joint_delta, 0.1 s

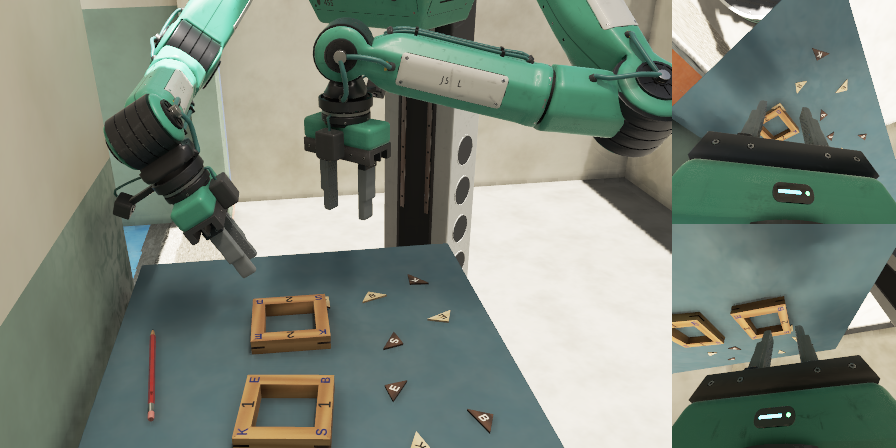R joints 54 -8 -56 49 -112 90 91, 594 152 87, -35 35 -87, -72 -70 1, 34. L joints 35 44 -50 120 55 -103 57, 462 222 137, 1 1 -100, 1 100 1, 50. Torso joints 770. Camera 1088 721 492, -69 -58 -43, -63 78 -3

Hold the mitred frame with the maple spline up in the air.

R503501501501503505502500
